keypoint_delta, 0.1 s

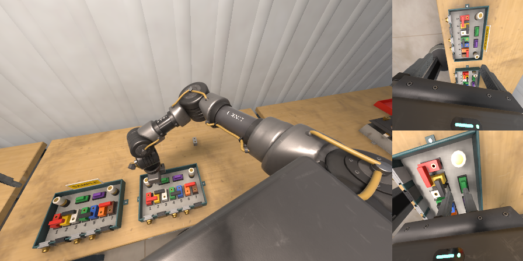R -181 660 265, 0 100 0, -22 0 97, 26. L -507 383 79, 0 100 0, 7 0 100, 110. Base. Head -28 49. Camera 757, 0 75 66, 100 0 0

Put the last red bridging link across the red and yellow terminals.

R506525519500500500500500500 L499500499 B500500500
